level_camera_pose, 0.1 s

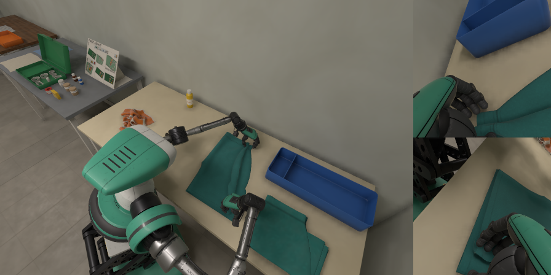R 124 935 374, 11 99 -8, -76 14 63, 36, tips 15 21 125, 21 72 126, 4 73 125, -13 73 122, -28 75 110. L 274 937 794, 4 100 -3, -98 5 21, 36, tips 15 -22 124, 21 -72 125, 4 -73 125, -12 -73 122, -27 -75 109. Base. Camera 1761, 1 74 68, 100 -1 0
R531734344511599492424514563036t500500500i500500500m500500500r500500500l500500500 L568734449504600497402505521036t500500500i500500500m500500500r500500500l500500500 B500500500

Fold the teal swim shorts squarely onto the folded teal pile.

Ri500501500m500498500 L569734449504600497402505521035
